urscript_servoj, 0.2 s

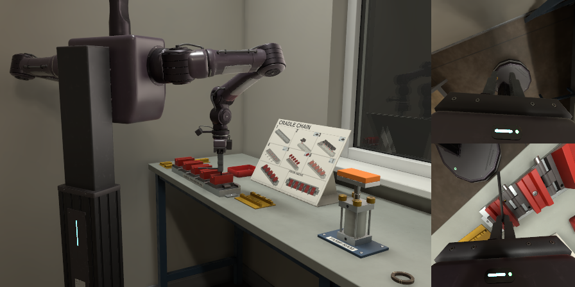R joints 98 47 -123 118 -63 -7 -138, 379 -196 97, 0 0 -100, 90 43 0, 4. L joints 80 97 -96 132 -77 -10 -22, 284 369 141, 0 0 -100, 57 -82 0, 26. Torso joints 791. Base. Camera -977 -970 471, 85 50 -17, 51 -86 0
servoj([1.7127, 0.8237, -2.1506, 2.0615, -1.1055, -0.1308, -2.4098]) # right
rq_move(245) # right
servoj([1.3890, 1.6900, -1.6774, 2.2986, -1.3431, -0.1750, -0.3764]) # left
rq_move(196) # left
set_torso([0.791])
set_base([0.000, 0.000, 0.0000])

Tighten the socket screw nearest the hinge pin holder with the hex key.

servoj([1.7080, 0.8219, -2.1522, 2.0574, -1.1007, -0.1339, -2.4127]) # right
rq_move(254) # right
servoj([1.3886, 1.6890, -1.6778, 2.2976, -1.3427, -0.1750, -0.3767]) # left
set_base([0.000, 0.000, -0.0004])
